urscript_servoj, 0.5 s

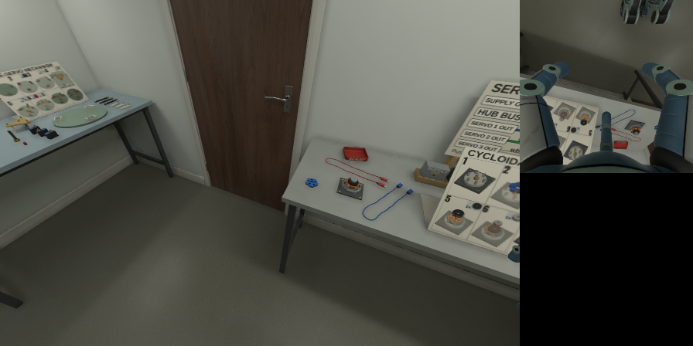R joints 48 -3 109 8 67 -111, 255 -271 229, 0 -1 -100, 50 87 -1, 112, tips 0 -66 146, 55 32 146, -55 32 146. Torso joints 188. Base. Camera 61 221 625, 74 10 -66, 13 -99 0
servoj([0.8449, -0.0520, 1.9027, 0.1443, 1.1688, -1.9398])
rq_move(53)
set_thumb([0.000, -0.066, 0.146])
set_index([0.055, 0.032, 0.146])
set_middle([-0.055, 0.032, 0.146])
set_torso([0.188])
set_base([0.000, 0.000, 0.0000])

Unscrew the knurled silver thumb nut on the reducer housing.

servoj([0.5192, -0.1427, 2.0902, 0.1088, 1.0421, -0.5997])
rq_move(118)
set_thumb([0.000, -0.052, 0.146])
set_index([0.036, 0.021, 0.143])
set_middle([-0.036, 0.021, 0.143])
